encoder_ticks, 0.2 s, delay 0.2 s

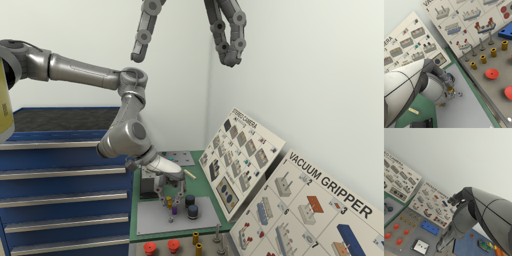R joints 81 84 -40 99 -93 92 -146, 569 -337 498, 0 0 -100, 100 0 0, 104, tips 9 -10 133, 25 112 135, 7 113 135, -11 113 131. L joints 77 25 -96 109 35 -83 114, 581 -69 70, 0 0 -100, -100 -2 0, 8, tips 16 -38 134, 26 -63 136, 6 -61 135, -12 -47 60. Torso joints 793. Base. Camera 516 -672 509, 19 93 -32, 98 -19 4
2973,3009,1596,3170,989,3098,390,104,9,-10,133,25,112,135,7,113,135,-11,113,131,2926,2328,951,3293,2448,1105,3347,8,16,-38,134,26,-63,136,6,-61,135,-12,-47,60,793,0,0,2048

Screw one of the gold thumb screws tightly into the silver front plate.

2975,3008,1596,3168,989,3100,390,104,9,-10,133,25,112,135,7,113,135,-11,113,131,2932,2423,980,3413,2489,1013,3412,0,17,-59,127,24,-51,131,6,-52,131,-12,-47,60,792,0,0,2048
